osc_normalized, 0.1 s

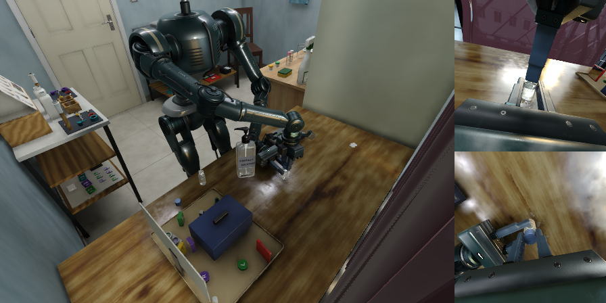R 557 -21 78, 0 0 -100, 93 -36 0, 23. L 553 -20 45, 96 -22 -14, -22 -97 1, 26. Base. Camera 854 -678 744, -53 55 -65, 75 66 -5

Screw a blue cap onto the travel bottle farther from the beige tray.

[0.000, 0.000, 0.000, -0.001, 0.000, -0.311, 0.68, 0.000, 0.000, 0.000, 0.000, 0.000, 0.000, 0.61, 0.000, 0.000, 0.000]
